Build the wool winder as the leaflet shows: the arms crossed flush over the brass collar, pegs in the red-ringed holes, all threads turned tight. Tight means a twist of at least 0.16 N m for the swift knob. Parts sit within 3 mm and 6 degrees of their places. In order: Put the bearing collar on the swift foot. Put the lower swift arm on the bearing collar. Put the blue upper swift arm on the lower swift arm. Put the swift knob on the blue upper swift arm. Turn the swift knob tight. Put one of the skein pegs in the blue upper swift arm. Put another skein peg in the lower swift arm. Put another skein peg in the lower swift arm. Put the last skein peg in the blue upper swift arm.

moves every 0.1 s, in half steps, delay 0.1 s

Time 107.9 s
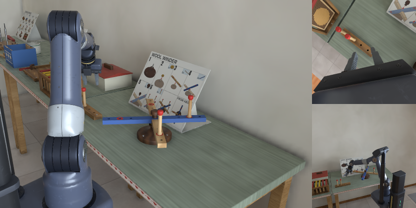C523 R424620589498591542600500505042e432541484

R444540571503488501500
R459534553
R477524532
R488514516
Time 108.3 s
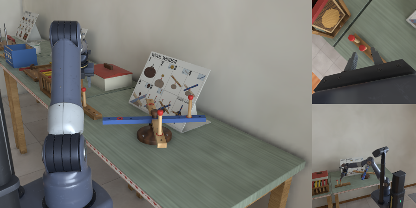C523 R415628601496591542599500511042e428549497

R499506505502498499500
hold
hold
R501498497
hold
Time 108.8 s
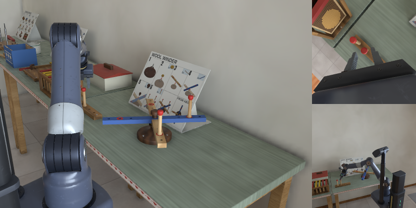C523 R414628602496590543599499512042e428550497

hold
R501498497
hold
R501496497
hold
R501498497
hold
R501504502
R502514508
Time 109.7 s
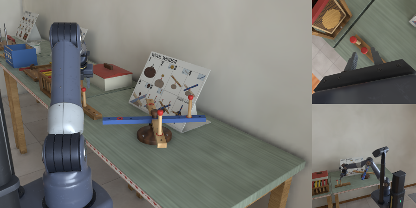C523 R414628602496590543599499512042e428550497

R501522511500500500494
R500524509
R500516504
hold
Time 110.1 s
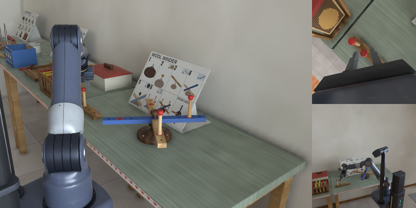C523 R414632604496590543599499512036e428552500

hold
R501498497
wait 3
R501498497500500500473
hold
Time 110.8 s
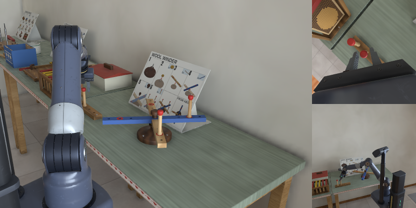C523 R414634604496590543599499512036e428552501

hold
hold
hold
hold
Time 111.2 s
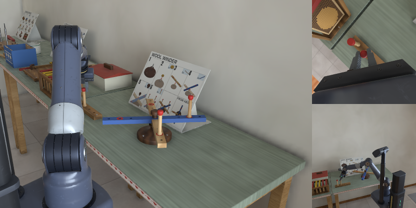C523 R414634604496590543599499512020e428552501

R502492499
R502480499
R499468498
R499458498
R505448497
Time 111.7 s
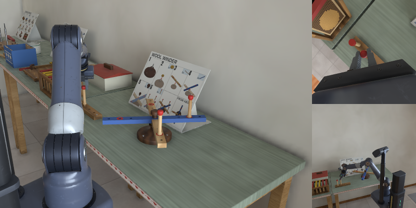C523 R414630604496590543599499512020e428552500

R513436495500502500500
R533430486501506502500
R561436474500512500500
R583448469500516500500
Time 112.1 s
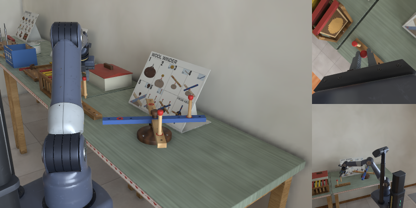C523 R418617603496590543600500509020e430548496

R591466466500518500500
R599476464500520500500
R598484462500522500500
R600488461500524500500
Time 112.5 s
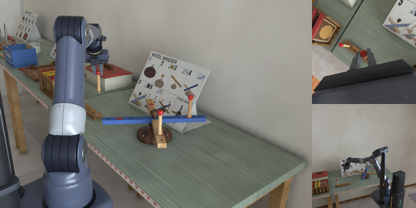C523 R440609595502590543600500494020e438542486

R600492461499524498500
R605494461499524498500
R601498463500524500500
R600500461500522500500
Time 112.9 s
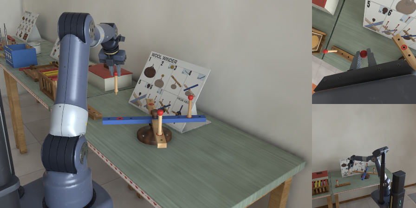C523 R462607587510590542597500476020e443540480

R600502461500520500500
R598504462500520500500
R596508462499518498500
R586510465499514498500
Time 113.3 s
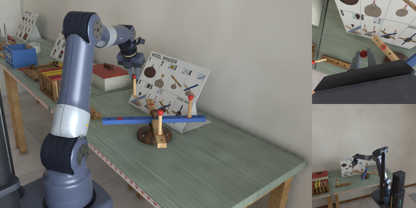C523 R481608580515590540593501463020e447539478

R569510472500508500500
R549510481500504500500
R528508489
R512506493
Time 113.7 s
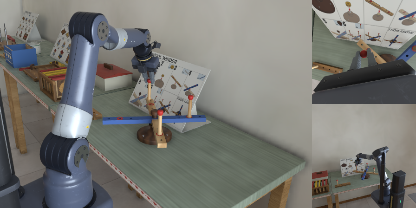C523 R497611574518590538590500456020e452539477

hold
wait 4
R499498498
hold
hold
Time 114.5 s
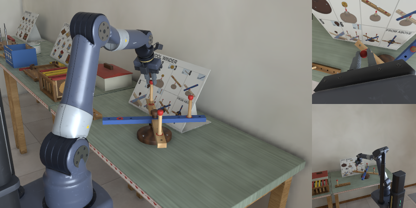C523 R498612573519590538590500456020e452539477

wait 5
R502504499
R503510498
R503516498
R501518497
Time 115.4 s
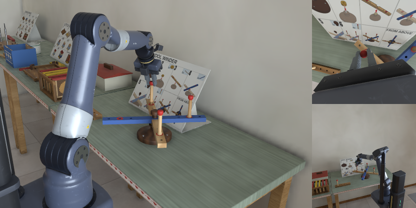C523 R498613573519590538590500456020e452540477

R499516498
R499512498
R501508497
R501502497
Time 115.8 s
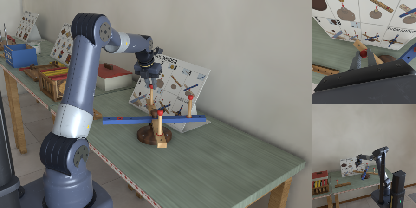C523 R498617573519590538590500456020e453540478

hold
hold
R499498498500500500518
hold
hold
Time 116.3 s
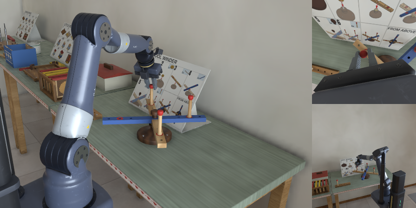C523 R498617573519590538590500456032e453540478

hold
hold
hold
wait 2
R498486497
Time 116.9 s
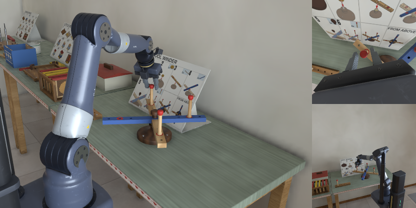C523 R498617573519590538590500456038e453540478

R493470495
R475448496502496499500
R450434501500492500500
R418442517500486500500
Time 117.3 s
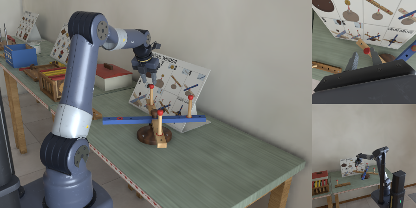C523 R493607573518590539591500459038e450538475

R388466534500480500500
R378492544500478500500
R376510550500476500504
R377522551501474502500
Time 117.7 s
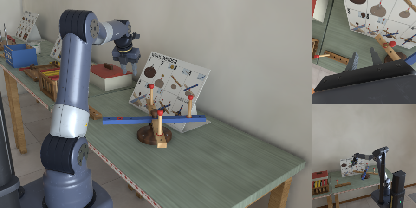C523 R467604582512590541597499474042e443538477

R376528552501472502500
R382534551501472502500
R381540554501472502500
R384542555503472501500
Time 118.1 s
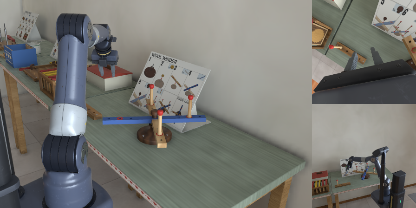C523 R440611595502590543600500495042e437543487

R386544554503474501500
R389546552501478502500
R400544547501482502500
R417540540501488502500
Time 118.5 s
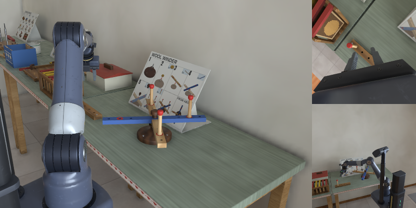C523 R416622607495590543599500512042e429552500

R442530528503494501500
R466520517
R484512509
R497506502500500500500
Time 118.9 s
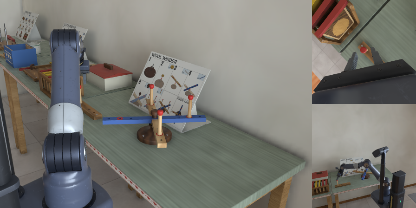C523 R407627611494590543599500514042e425557505

hold
hold
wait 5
R501502502
R500510504
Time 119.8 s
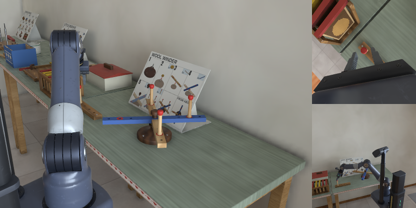C523 R407627612494590543599500515042e425557505

R499520507
R500524509500500500494
R499520507
R499514503
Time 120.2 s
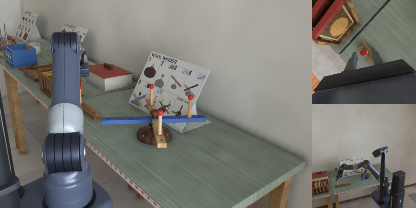C523 R407631614494590543599500515039e425559508

R500508500
hold
hold
hold
hold
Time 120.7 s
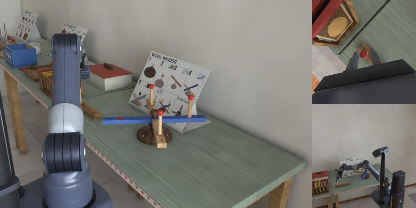C523 R407633614494590543599500515036e424560509

hold
R501498497500500500473
hold
hold
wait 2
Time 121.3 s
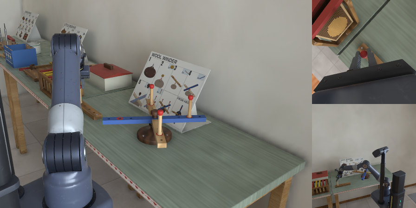C523 R407633614494590543599500515021e424560508

hold
R501492497
R501480497
R501468497
